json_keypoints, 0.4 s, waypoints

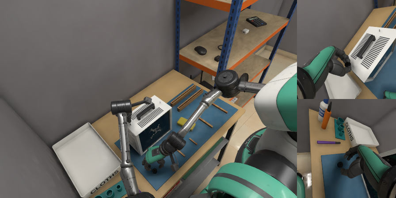R 386 179 70, -1 0 -100, 67 74 -1, 37, tips 15 21 124, 24 73 125, 6 73 125, -10 40 66, -21 39 60. L 567 150 269, 0 0 -100, -89 45 0, 15, tips 15 -32 125, 23 -59 125, 6 -64 126, -10 -43 56, -22 -42 51. Base. Camera 67 414 957, 54 -43 -72, -69 -71 -10
{"right": {"points": [387.3, 178.6, 189.5, 367.0, 157.8, 69.7, 405.2, 199.9, 69.4], "thumb": [14.8, 20.8, 124.3], "index": [23.6, 72.6, 125.1], "middle": [6.2, 72.8, 125.0], "ring": [-9.9, 39.9, 66.3], "little": [-21.3, 38.7, 59.7]}, "left": {"points": [567.8, 149.8, 389.0, 551.9, 157.4, 269.1, 582.7, 141.8, 269.0], "thumb": [15.3, -32.0, 124.6], "index": [23.1, -59.1, 124.5], "middle": [6.0, -64.0, 126.2], "ring": [-9.8, -43.0, 55.8], "little": [-21.8, -41.6, 51.1]}, "base": [0.0, 0.0, 0.000]}

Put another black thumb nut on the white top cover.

{"right": {"points": [391.4, 180.3, 157.0, 371.0, 159.4, 37.2, 409.3, 201.6, 36.9], "thumb": [14.9, 20.9, 125.0], "index": [23.8, 72.7, 124.8], "middle": [6.1, 72.9, 124.8], "ring": [-10.0, 40.0, 66.5], "little": [-21.1, 38.7, 59.6]}, "left": {"points": [569.3, 173.1, 382.4, 556.0, 154.9, 264.1, 574.0, 146.2, 265.1], "thumb": [14.4, -43.7, 121.3], "index": [23.1, -59.4, 124.6], "middle": [5.7, -53.7, 122.1], "ring": [-9.9, -43.2, 55.4], "little": [-21.0, -40.7, 52.0]}, "base": [0.0, 0.2, 0.000]}
